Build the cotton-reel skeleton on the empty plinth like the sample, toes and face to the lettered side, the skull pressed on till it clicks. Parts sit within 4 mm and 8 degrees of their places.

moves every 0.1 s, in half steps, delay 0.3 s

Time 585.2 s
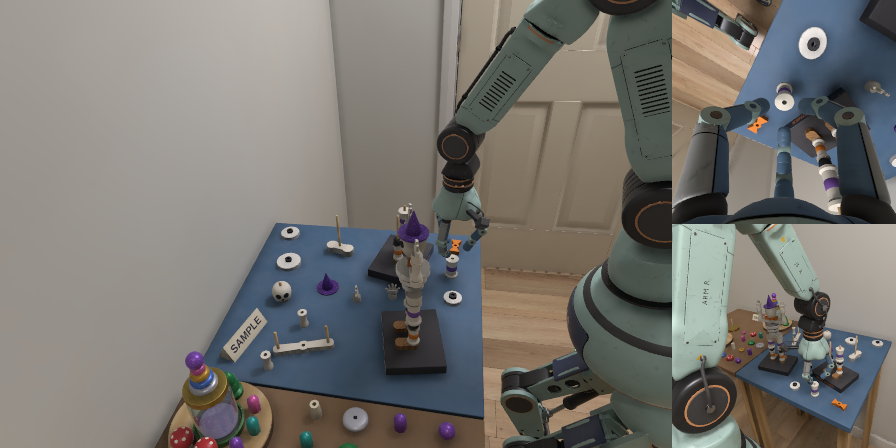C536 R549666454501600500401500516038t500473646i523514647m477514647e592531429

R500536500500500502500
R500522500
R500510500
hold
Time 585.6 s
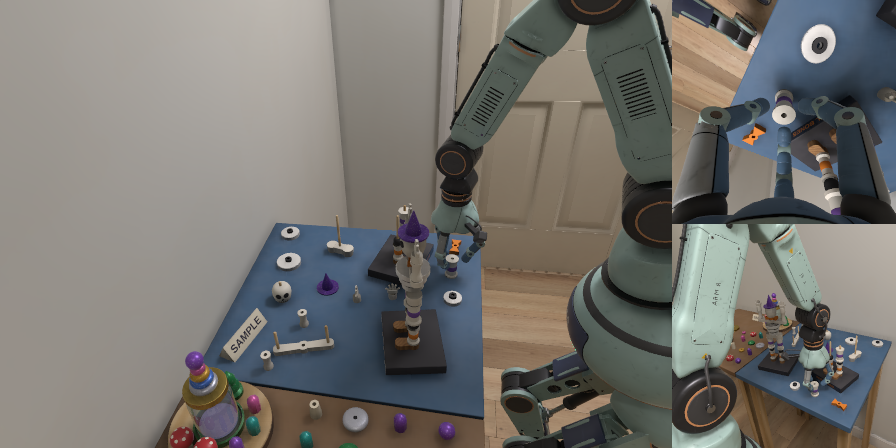C536 R549674454500600500401500516038t500473646i523514647m477514647e585535433

hold
Rt500504500i496497500m505497500
hold
Rt500504500i496497500
Rt500504500i496498500m505497500
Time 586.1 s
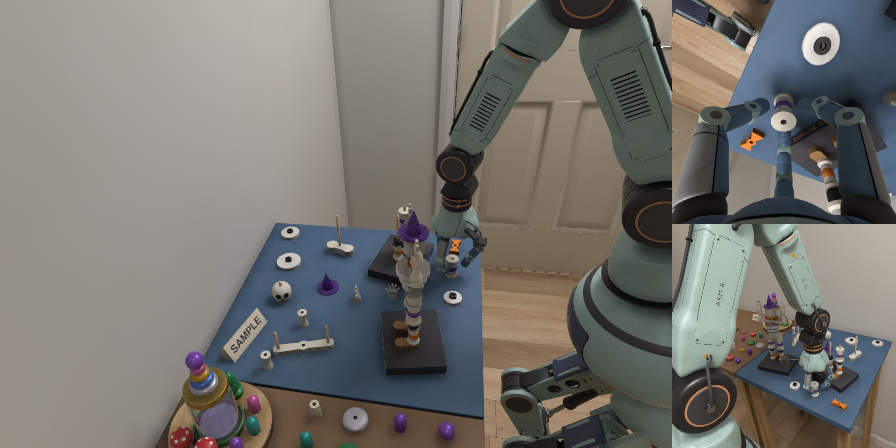C536 R549676454500600500401500516038t500473646i523514647m477514647e584536434

Rt500504500i496498500m505497500
Rt500504500i496498500m505497500
Rt500504500i496497500m505497500
Rt500504500i496497500m505497500
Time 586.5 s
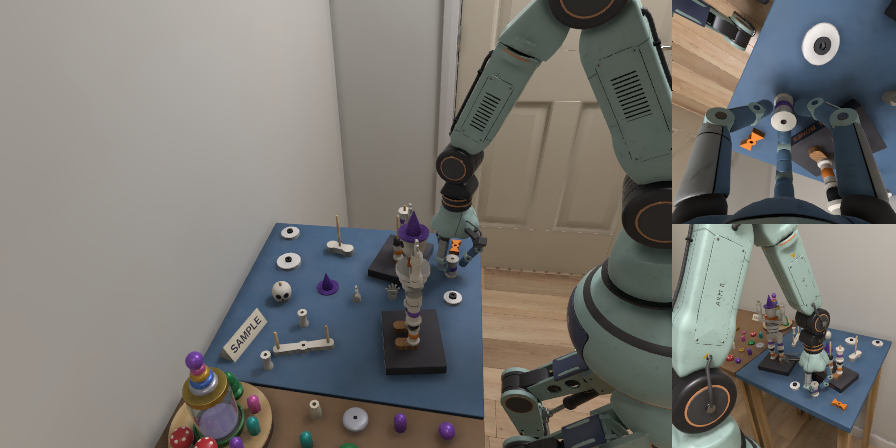C536 R549676454500600500401500516026t500478646i518511647m483510647e584536434

Rt500501500i499500500m501499499
Rt500503498i495498497m505497496
Rt500504498i494497497m506496496
Ri494497497
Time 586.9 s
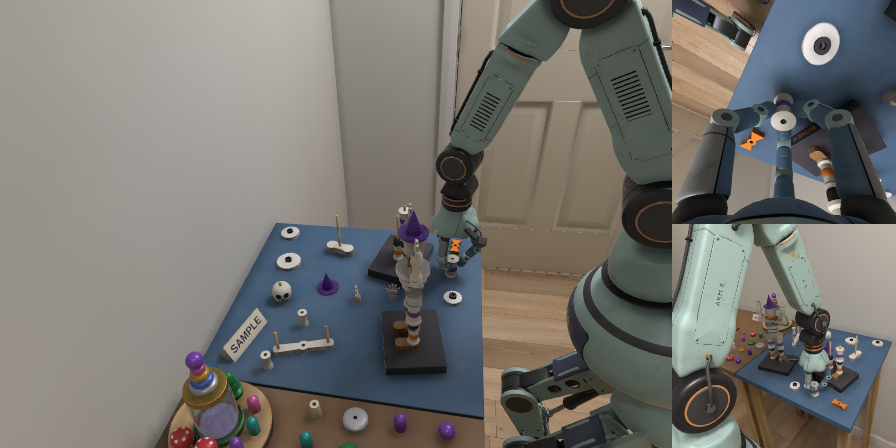C536 R549675454500600500401500516018t500482647i516509647m487508648e584536434

hold
hold
R500484500
R500462500
R500434500
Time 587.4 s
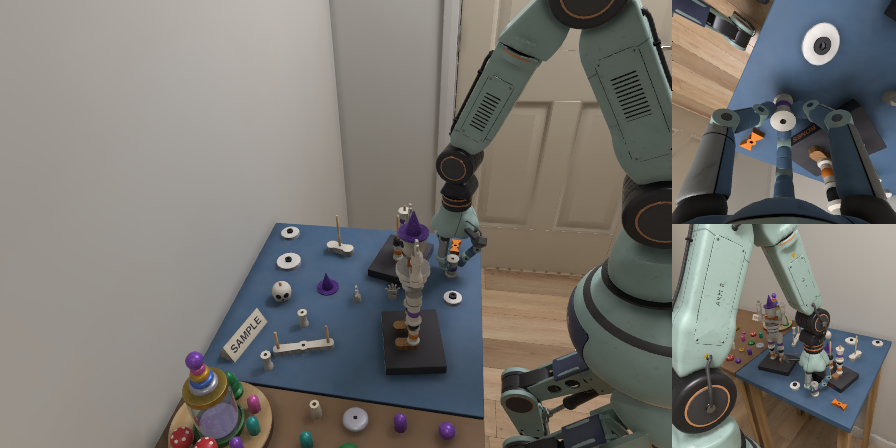C536 R549676454500600500401500516017t500482646i515508646m487508646e584536434

R496412500
R486400505500498500500
R474398509500494498500
R458404512500490498500
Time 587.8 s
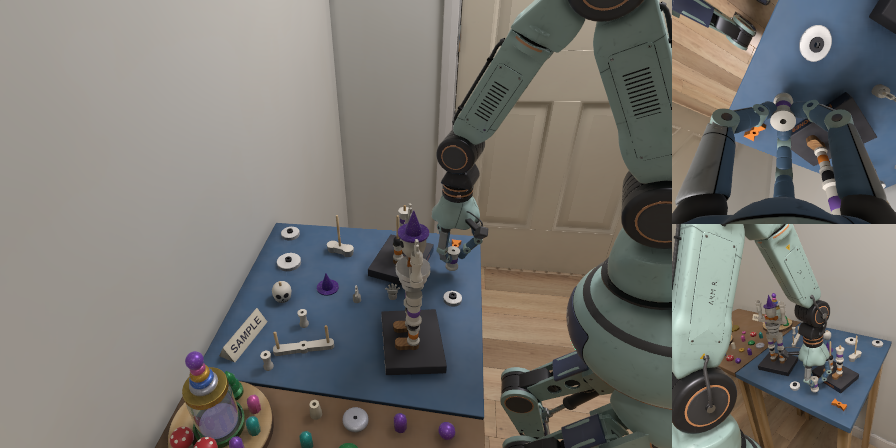C536 R549665454500600500401500516017t500482646i515508646m487508646e595530428

R443414516500488500500
R427428521500486500500
R417446525500484498500
R415472525500484498500
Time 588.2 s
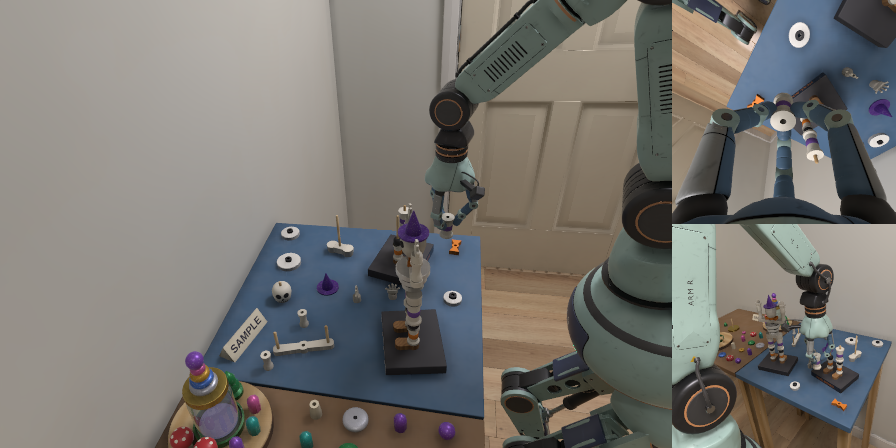C536 R542643456500600501401500511017t500482646i515508646m487508646e603527424

R421494523500484500500
R445504516500488502500
R468506509500494502500
R486504505
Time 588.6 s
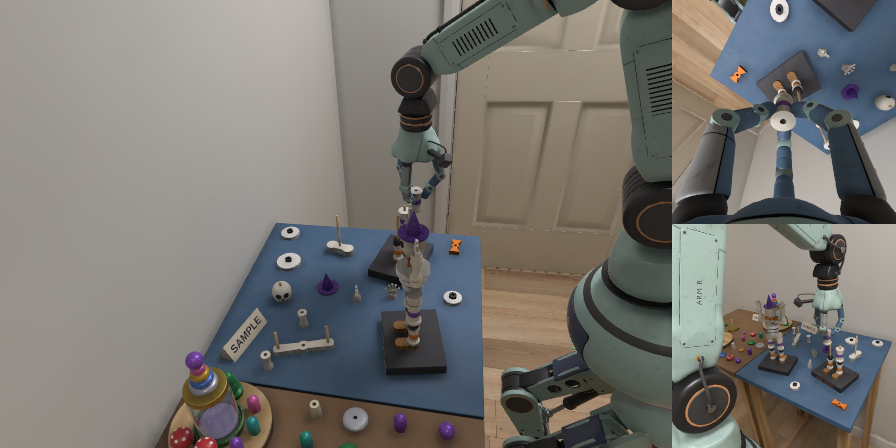C536 R524634461501600500400501500017t500482646i515508646m487508646e592531429

hold
hold
R500500500
hold
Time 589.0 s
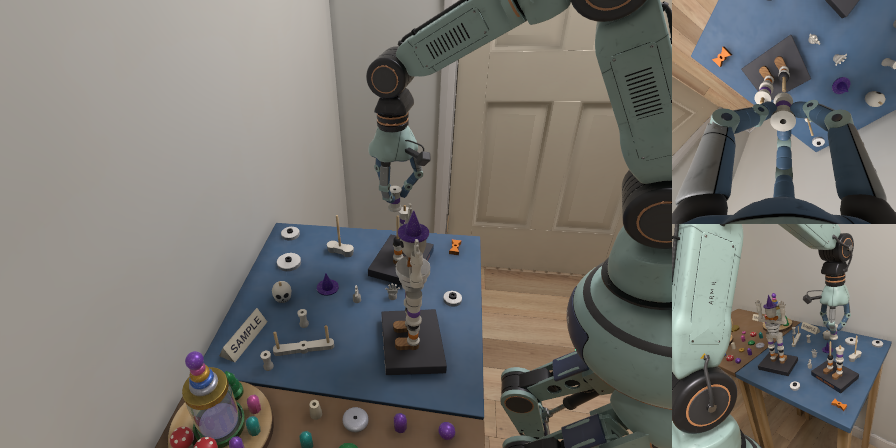C536 R518635463500600500400500495017t500482646i515508646m487508646e588533430

hold
Rt500504498i495496497m504497498
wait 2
R506504492498500498500
R509510484496500496500
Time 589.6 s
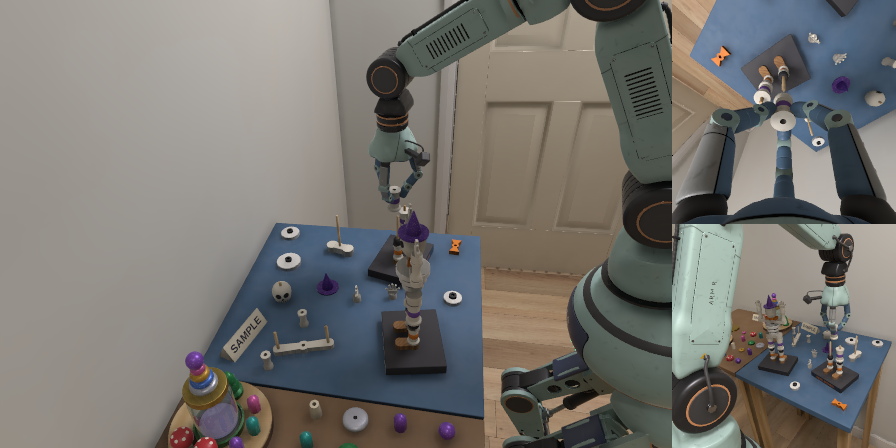C536 R518635463500600501400500496017t500482646i515508646m487507646e589533430

R507514486496500498500
R504518494
R502522500
R500528500
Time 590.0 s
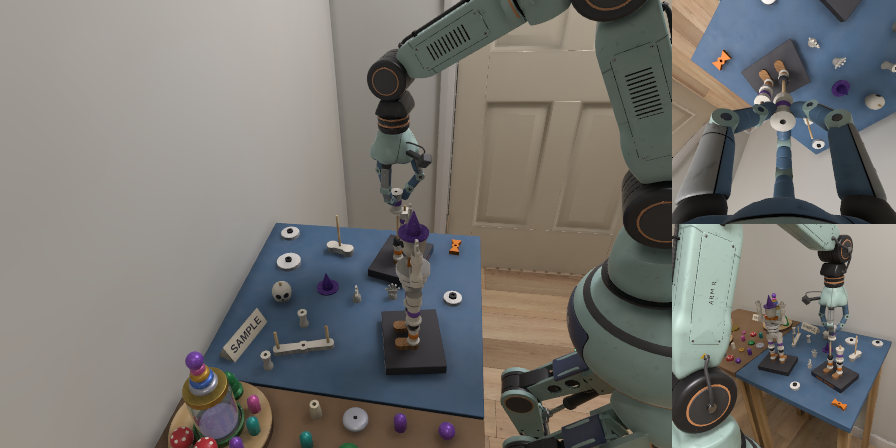C536 R519636461502600499400502496017t500482646i515508646m487507646e588533430

R500542500
R500554500
R500552500
R500540500i495498498
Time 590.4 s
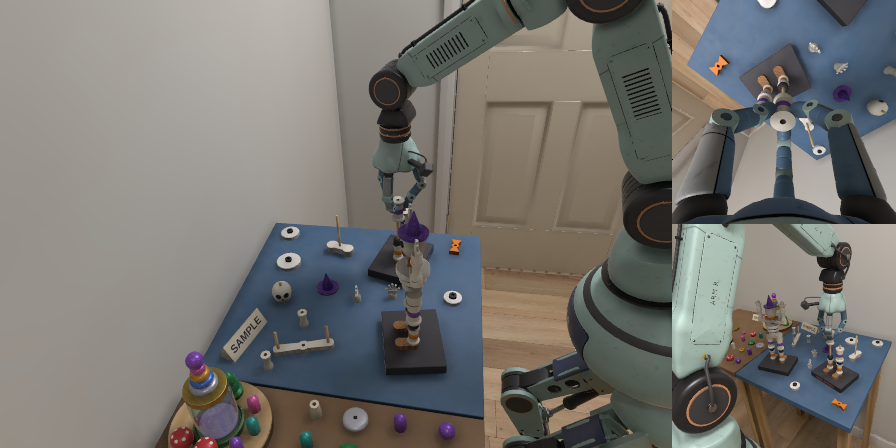C536 R520642461501600498400501496017t500482646i515508646m487507646e586534431

R500524500
R502514500
hold
hold
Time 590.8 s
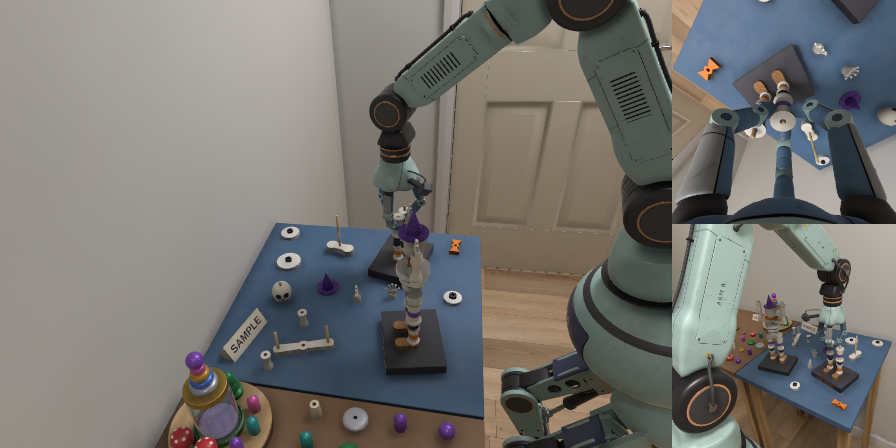C536 R520652461502600498400501496017t500482646i515508646m487507646e582537433

R500500500
hold
Rt500503499i497498499m503497499
Rt500501500i499499500m501499500
Rt500499500i501501500m499501500
Rt500497500i503502500m497502500
Rt500495500i504503500m496503500
Rt500492500i507504500m491505500
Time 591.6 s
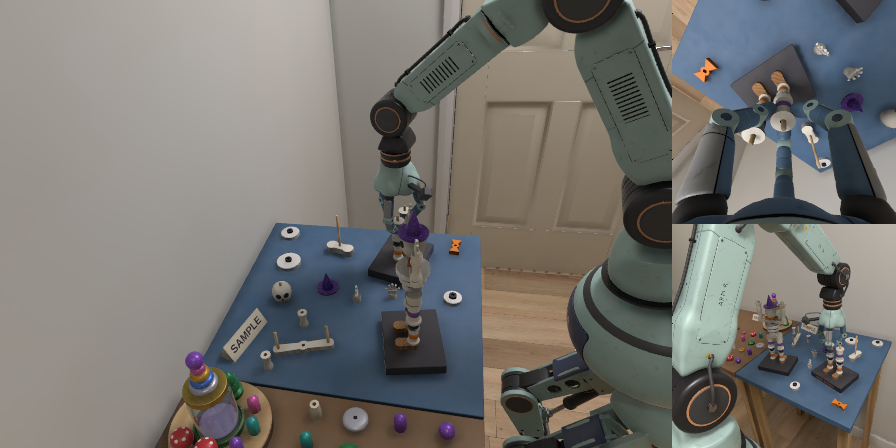C536 R520653461501600498400501496019t500481646i515509647m487508647e581537433

Rt500495500
hold
Rm498501500
hold
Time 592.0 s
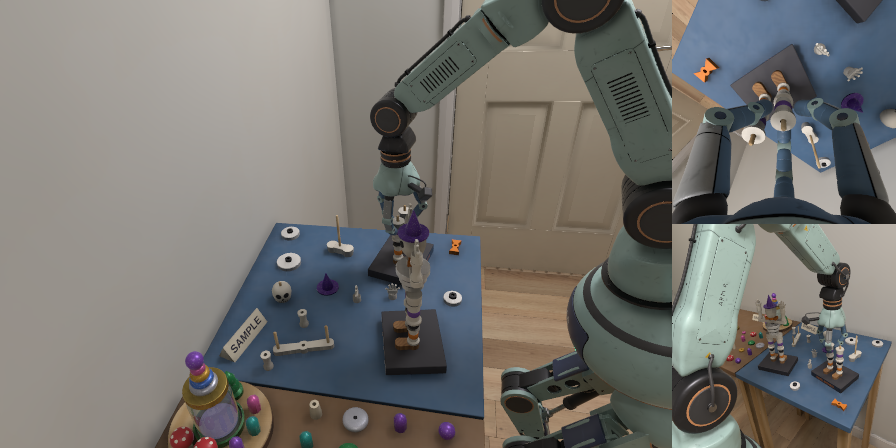C536 R520653461501600498400501496033t500474646i521512647m480512647e581537433

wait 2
R500486500
R500468500
R500444500
R498426502t500504500i496497500m505497500
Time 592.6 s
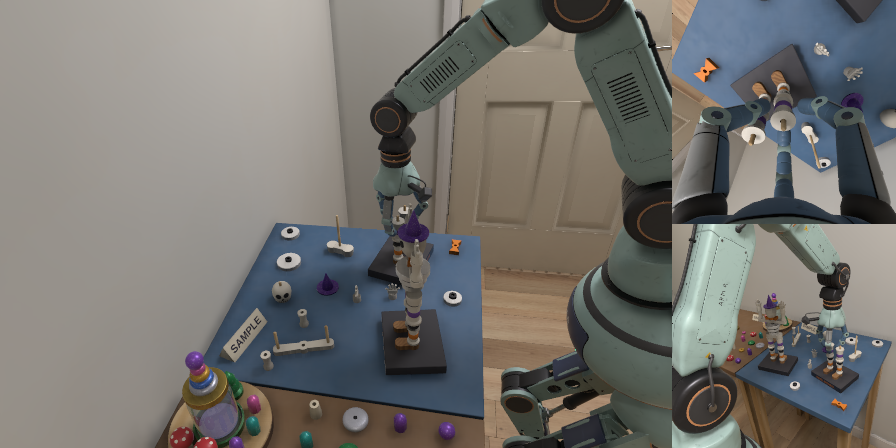C536 R520652461501600498400501496036t500474646i523513647m477513647e582536433

R488430506500504500500
R477448513500510498500t500504500i496497500m505497500
R459484524500518498500t500504501i496498500
R441514532502526500500t500502499i496498498m504498498
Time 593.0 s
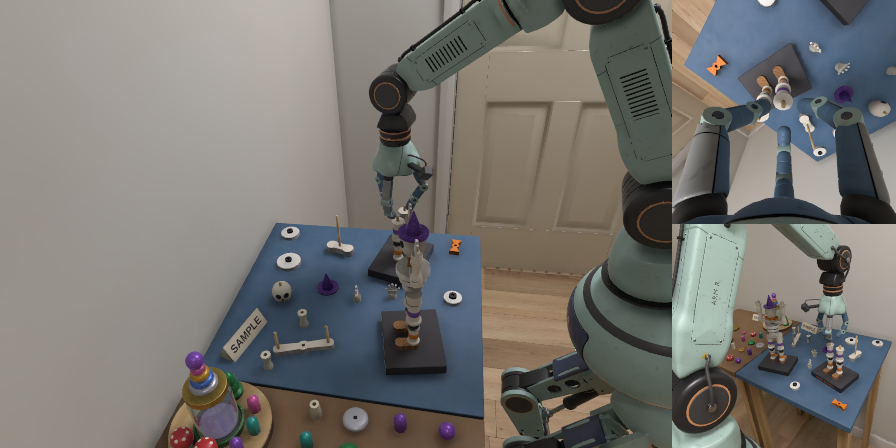C536 R519638461501600498400501497030t500477646i521512647m480512647e587533431

R432536539502530500500t500504498i494497497m506496497
R428548541502532502500t500502499i498499499m503498499
R426552541502534502500t500504499i496498499m504497498
R428552541502532502500
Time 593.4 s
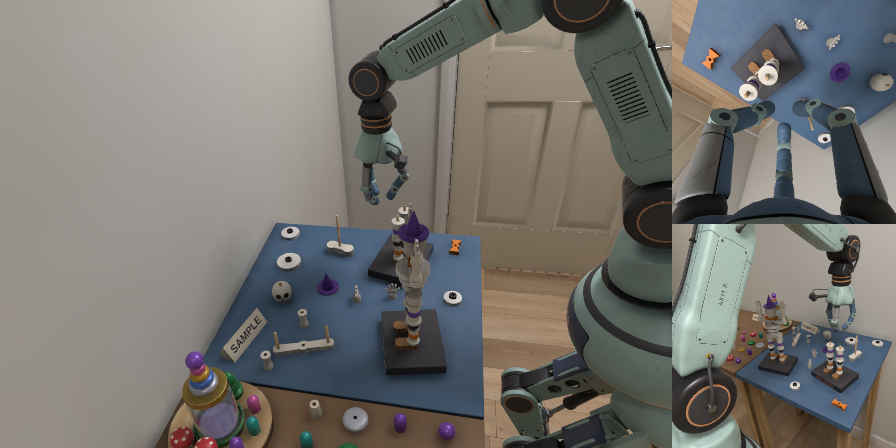C536 R507639468502600499401502514021t500480646i516509645m485509645e578539436

R435546537502528502500m502499499
R447538530502524502500t500498502i503502502m496503503
R463526522502516502500m495503503
R479516513502510502500
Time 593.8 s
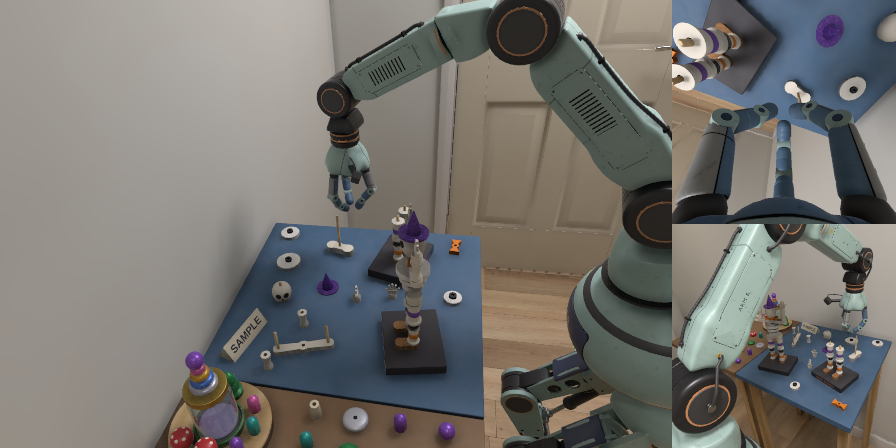C536 R492650477502600499407502537013t500484645i512507644m489506644e563552443

R490506504
hold
R500500500
hold
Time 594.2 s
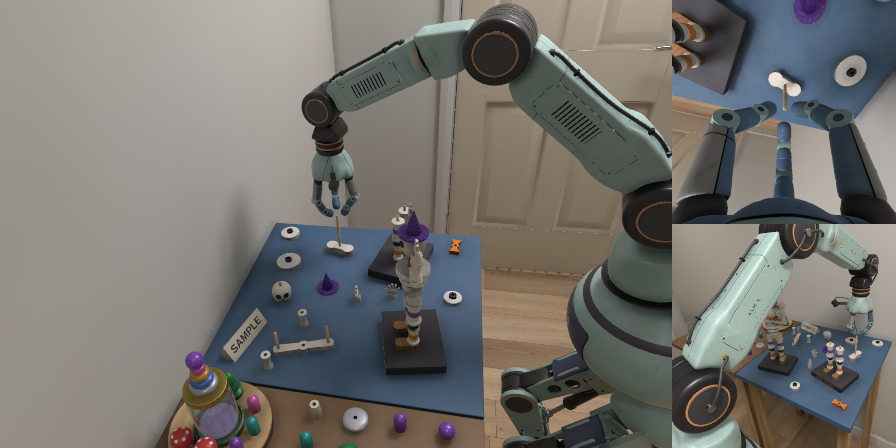C536 R487654480501600500411501545021t500481647i516509646m484509647e559558445

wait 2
R500516500
R500536500
R500556500
R500568500
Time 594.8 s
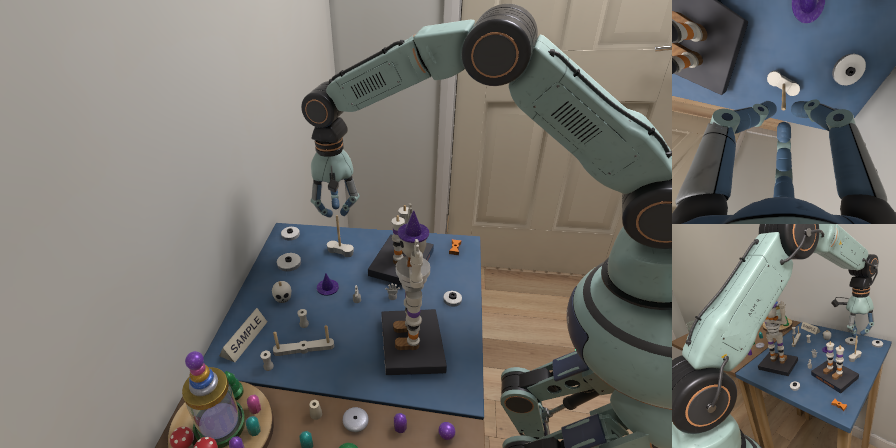C536 R487654480501600500411500545021t500481647i516509646m484509647e558558445

R500566500
R500558500
R500542500
R500524500
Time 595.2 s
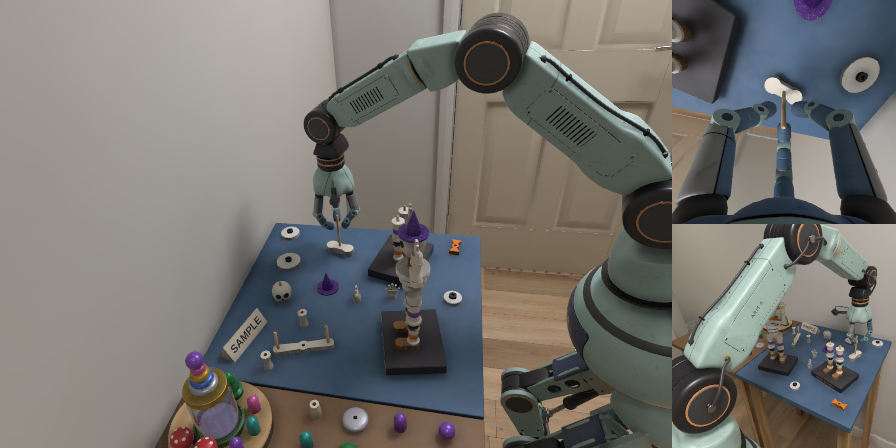C536 R487667480501600500411501545021t500481647i516509646m484509647e555563447

R502510500
hold
R500500500
Rt500506500i496498500m505497500
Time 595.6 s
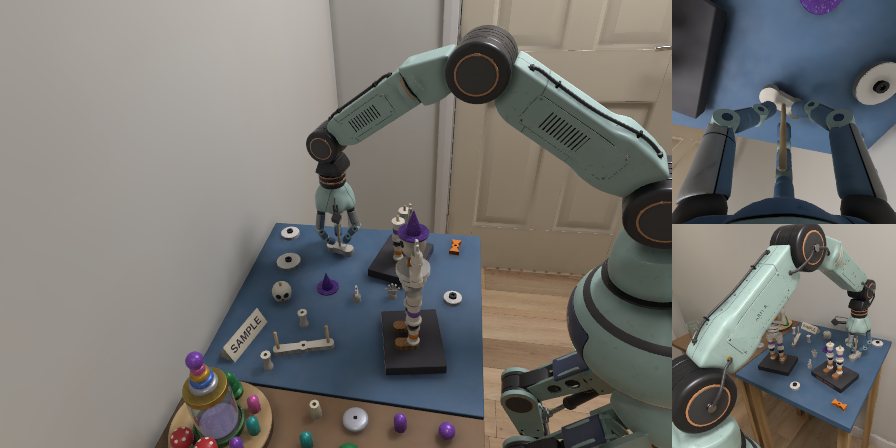C536 R487674480501600500411501545021t500481647i516509646m484509647e553566448

hold
Rt500506500i496497500
Rt500506500i496497500m505497500
Rt500506500i496497500m505497500
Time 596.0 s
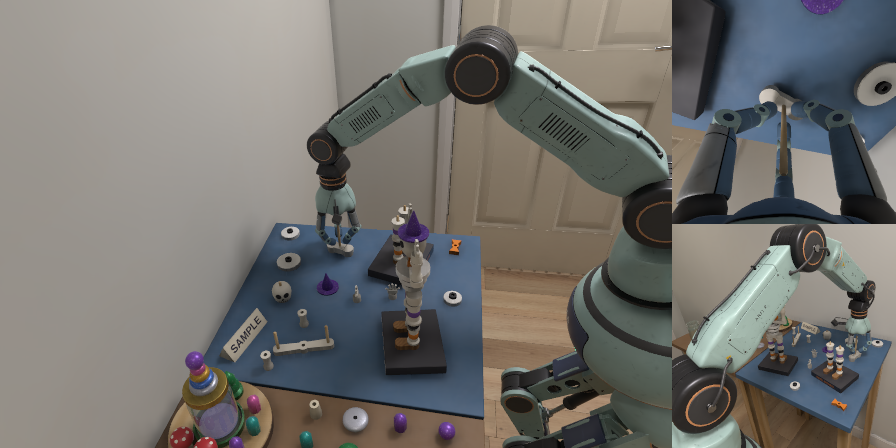C536 R487674480501600500411500545014t500485647i514508647m487508647e553566448

Rt500506500i496498500m505497500
Rt500506500i495498500m505497500
Rt500503498i497499498m503498498
Ri496498498m504498497
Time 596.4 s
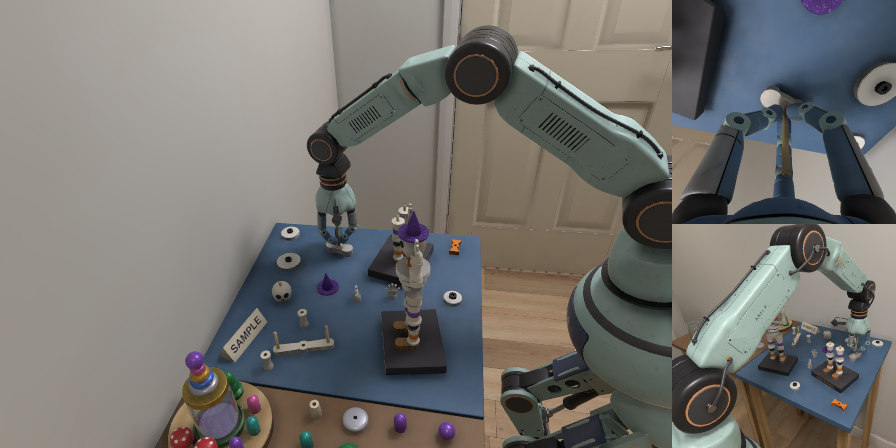C536 R487674480501600500411500545004t500492647i510506647m491505647e553566448

hold
Ri497498498
hold
hold
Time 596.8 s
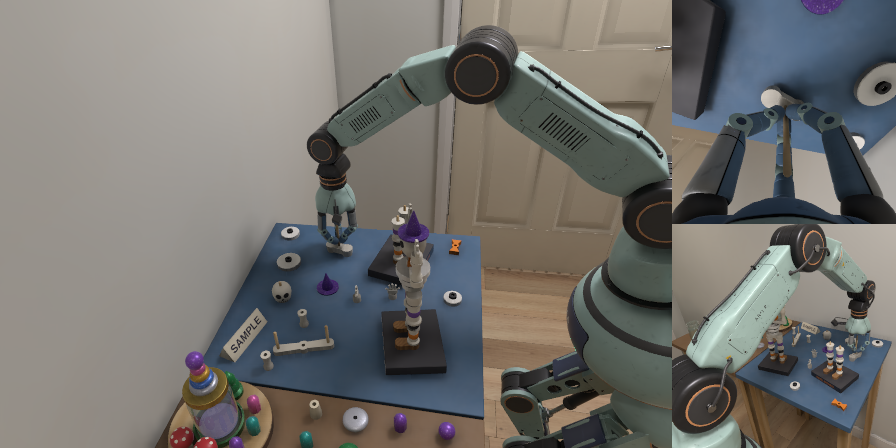C536 R487674480501600500411500545002t500492647i509506647m492505647e553566448

hold
R504492498500496500500t500504498i495497497m505497497
R508482496500488500500
R516468491500478500500
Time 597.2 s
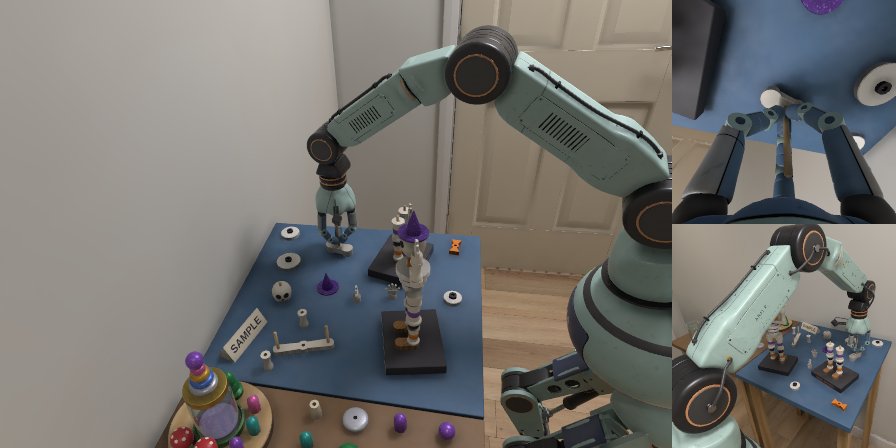C536 R487674480501600500411500545002t500492647i510505647m492505647e553566448

R522454491500470500500
R526448489498466500500
R526448489498464500500
R526448489500462500500
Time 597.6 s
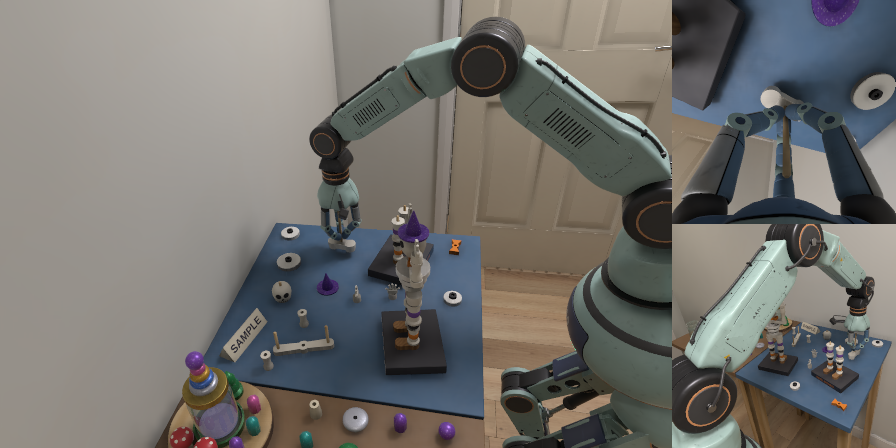C536 R490668479500600501405500531002t500492647i509505646m492504647e557560446

R528448489500464500500
R527452487500464498500
R526454489500464498500
R526458489500464500500
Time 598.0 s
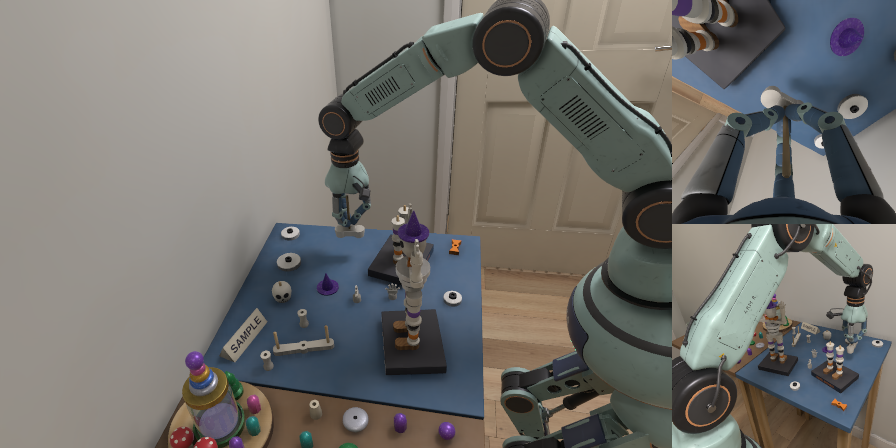C536 R495656476500600500400500504002t500492647i509505646m492504647e564551443

R526460489500464500500
R526464489500464500500
R525468487500464498500
R525470487500464498500
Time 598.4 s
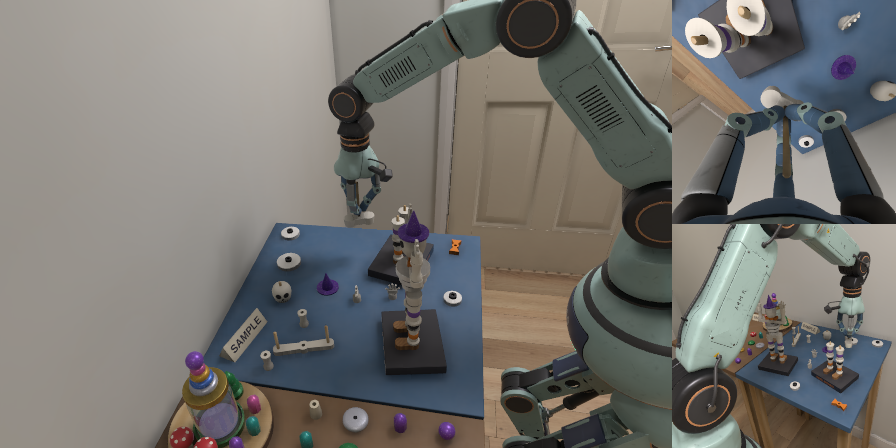C536 R501647473500600500403500477002t500492647i509505646m492504647e571545439

R526474489500464500500
R526478489500464500500
R526480489500464500500
R526482489500464498500
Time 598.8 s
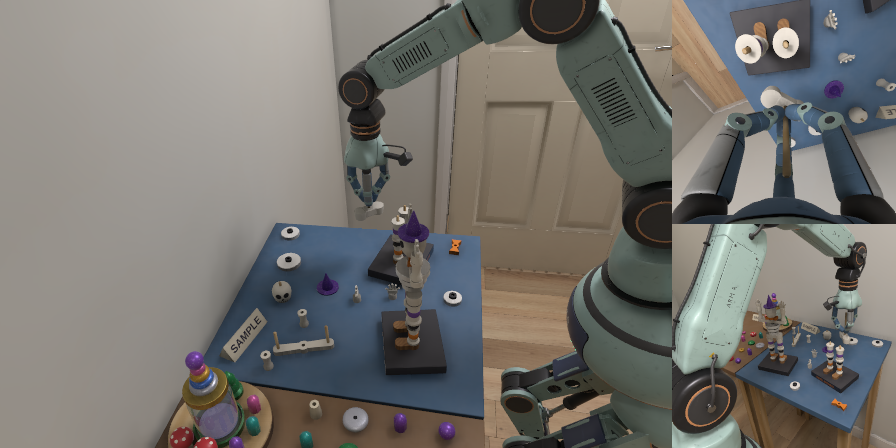C536 R507640471500600500413500450002t500492647i509505646m492504647e577540436

R526486489500464498500
R525488487500464500500
R525488487500464500500i495497497m506498497
R524488489500468500500
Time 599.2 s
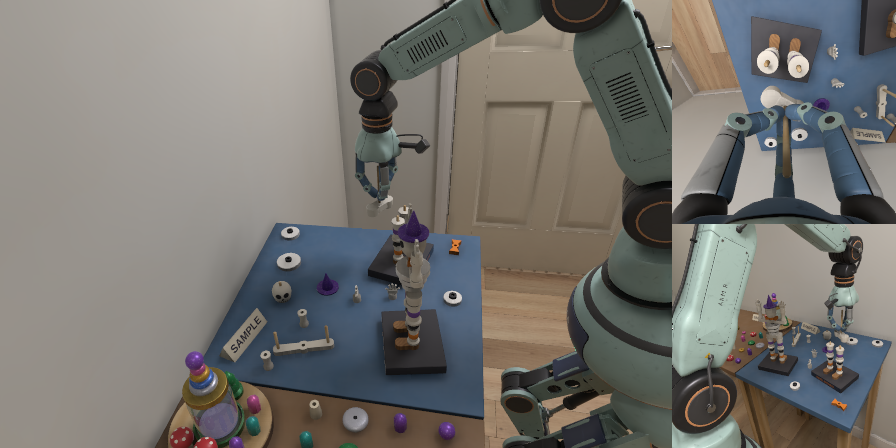C536 R513637468500600500430501429002t500492647i509505646m492504647e583536434

R520490491500474498500
R514492495500482498500
R510496496498488500500
R504498498498494500500
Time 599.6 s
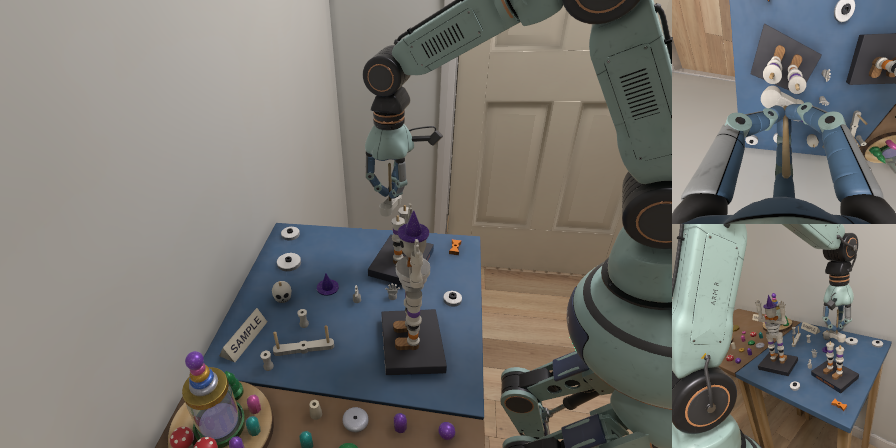C536 R518634466500600500449501414002t500492646i509505646m492505647e588533431

hold
hold
hold
hold
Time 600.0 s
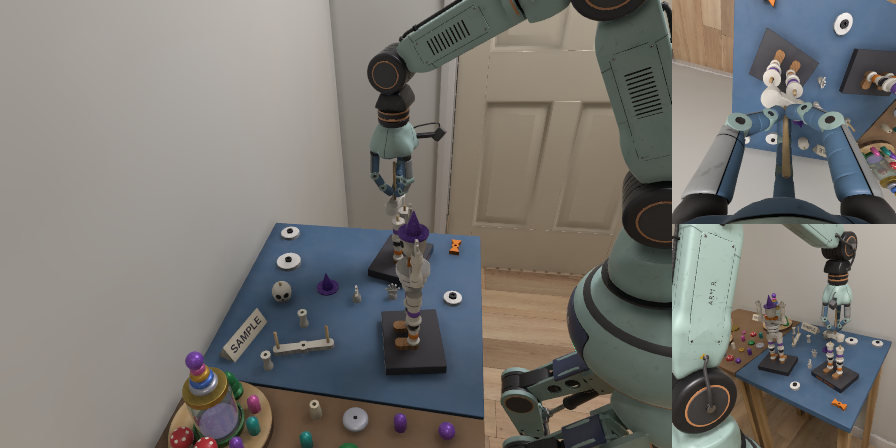C536 R519633465501600500454500411002t500492646i509505646m492505647e589533431

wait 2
R512504504502500500500
R522508505
R518512503
R510516502502500500500
R504520502
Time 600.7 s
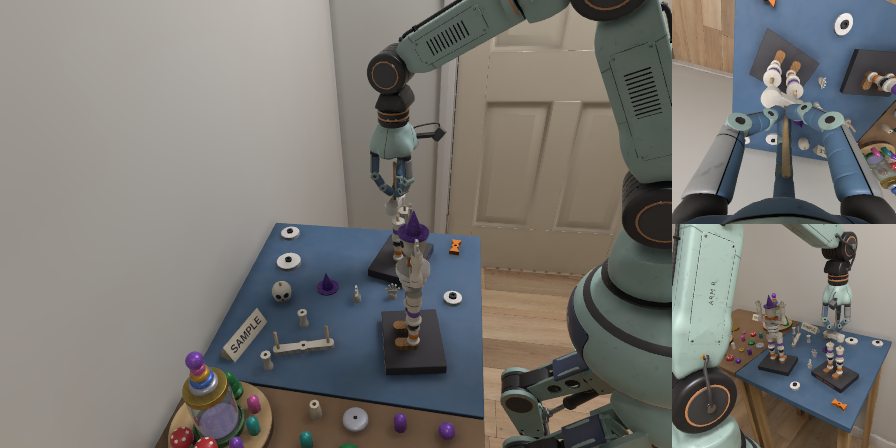C536 R520634466501600500454501411002t500492646i509505646m492505647e590532430

R500518500
R500514500
R500510500
R500506500
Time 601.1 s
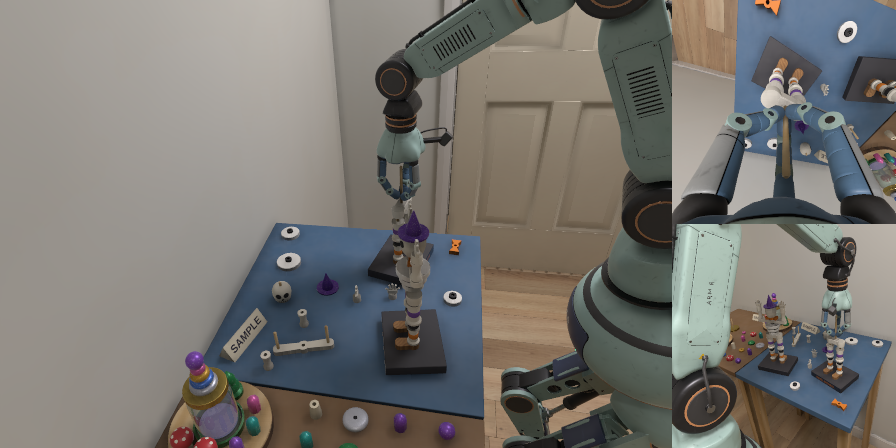C536 R523638466501600501454501411002t500492646i509505646m492505647e589533431

hold
hold
hold
Rt500502499i497499499m503499499
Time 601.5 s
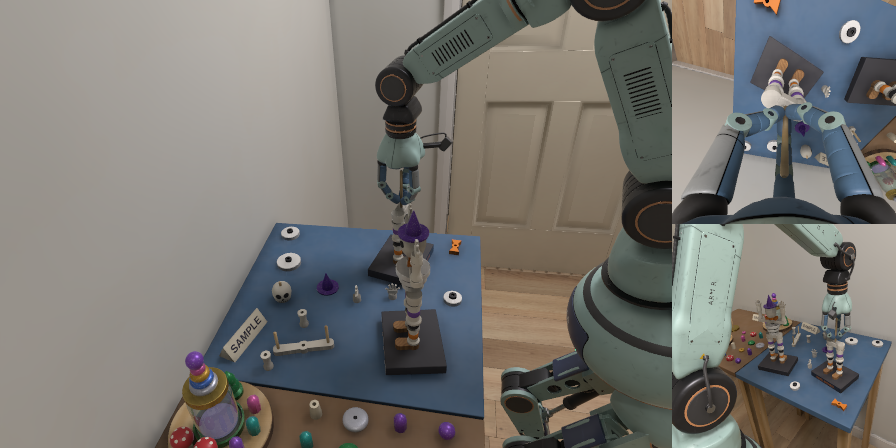C536 R522640466501600501454501411002t500492646i509505646m492505647e589533431

Rt500501500i499500500m501500500
Rt500498500i502501500m498501500
Rt500495500i504502500m496502500
Rt500491499i506504499m494504499
Rt500493500i505503500m494503500
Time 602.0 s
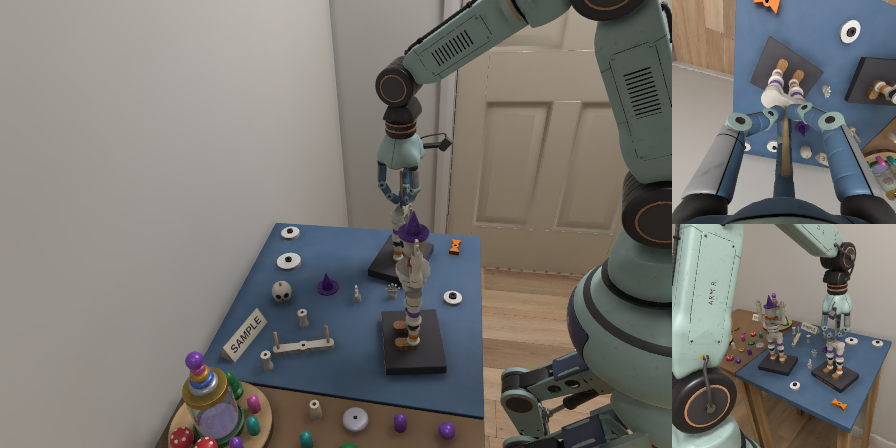C536 R522640466501600501454501411004t500492647i510506647m492505647e589533431

Ri502501500m496502500
hold
hold
hold
